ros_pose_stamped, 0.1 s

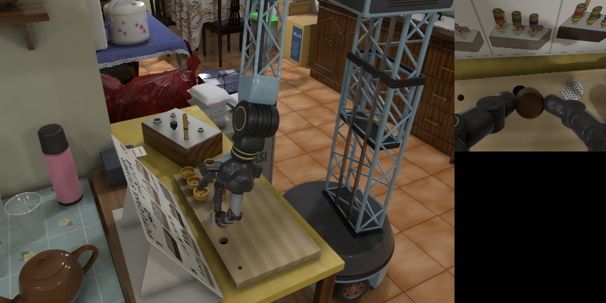R 666 510 912, 29 -1 -96, 6 -100 3, 28, tips 0 -27 175, 30 106 170, 0 25 178, -30 108 170. Camera 828 1239 1595, -20 -81 -55, -97 24 -1
pose: {position: {x: 0.6656, y: 0.5100, z: 0.9121}, orientation: {x: 0.988, y: 0.035, z: 0.148, w: 0.011}}
gripper: {position: 0.0284}
thumb: {thumb_x: 0.0000, thumb_y: -0.0272, thumb_z: 0.1754}
index: {index_x: 0.0303, index_y: 0.1063, index_z: 0.1701}
middle: {middle_x: 0.0000, middle_y: 0.0245, middle_z: 0.1777}
ring: {ring_x: -0.0303, ring_y: 0.1083, ring_z: 0.1698}

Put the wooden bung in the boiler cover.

pose: {position: {x: 0.6731, y: 0.4736, z: 0.9498}, orientation: {x: 0.989, y: 0.009, z: 0.145, w: 0.018}}
gripper: {position: 0.0137}
thumb: {thumb_x: 0.0000, thumb_y: -0.0186, thumb_z: 0.1728}
index: {index_x: 0.0303, index_y: 0.0983, index_z: 0.1751}
middle: {middle_x: 0.0000, middle_y: 0.0117, middle_z: 0.1732}
ring: {ring_x: -0.0303, ring_y: 0.1043, ring_z: 0.1718}
